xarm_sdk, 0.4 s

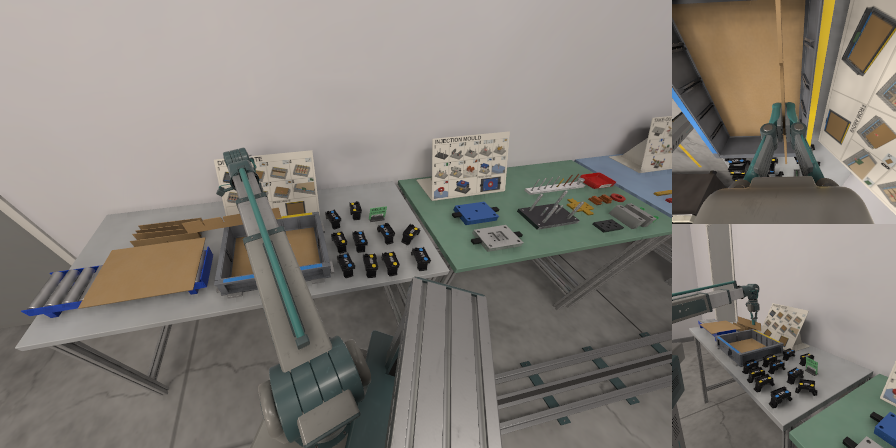R 493 -470 168, -4 -2 -100, 50 -86 0, 2. Base. Camera -19 93 799, 23 -67 -70, -95 -32 0
arm.set_servo_cartesian([492.9, -469.7, 168.3, -180.0, 2.6, 30.3])
arm.set_gripper_position(15)
base.move(0.0, 0.0, 0.0)

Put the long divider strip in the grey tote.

arm.set_servo_cartesian([364.5, -469.2, 156.7, -179.7, 3.9, 30.3])
arm.set_gripper_position(0)
